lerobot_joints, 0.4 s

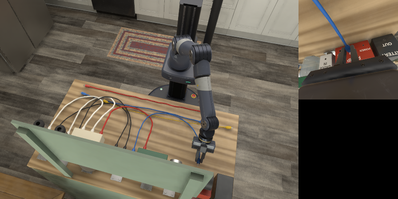R joints -24 58 59 -24 34 40, 713 232 62, 55 -1 -84, 0 100 -1, 16. Torso joints 578. Base. Camera 1177 99 1288, -52 -15 -84, -26 97 -1
{"j1.pos": -23.7, "j2.pos": 58.1, "j3.pos": 59.2, "j4.pos": -24.0, "j5.pos": 34.2, "j6.pos": 40.1, "grip.pos": 14, "t1.pos": 577.6, "forward.pos": 0.0, "left.pos": 0.0, "turn_left.pos": 0.0}

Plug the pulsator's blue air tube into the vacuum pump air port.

{"j1.pos": -23.8, "j2.pos": 62.3, "j3.pos": 55.7, "j4.pos": -24.5, "j5.pos": 33.5, "j6.pos": 40.7, "grip.pos": 0, "t1.pos": 577.7, "forward.pos": 0.0, "left.pos": 0.0, "turn_left.pos": 0.0}
